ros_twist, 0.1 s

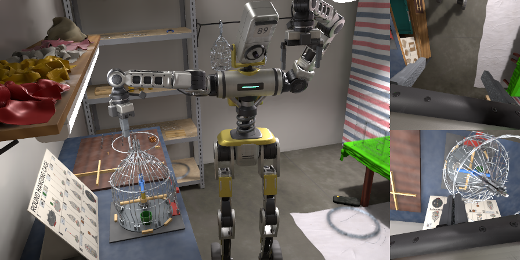R 429 -511 325, 4 3 -100, 82 57 5, 3. L 378 135 532, 0 0 -100, 0 100 0, 110. Base. Camera 1556 -231 791, -92 -2 -38, 0 100 -6

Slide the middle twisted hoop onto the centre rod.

right_twist: {linear: {x: 0.004, y: 0.009, z: -0.190}, angular: {x: -0.09, y: 0.15, z: 0.00}}
right_gripper: {position: 0.000}
left_twist: {linear: {x: 0.000, y: 0.000, z: 0.000}, angular: {x: 0.00, y: 0.00, z: 0.00}}
left_gripper: {position: 0.110}
cmd_vel: {linear: {x: 0.000, y: 0.000}, angular: {z: 0.00}}
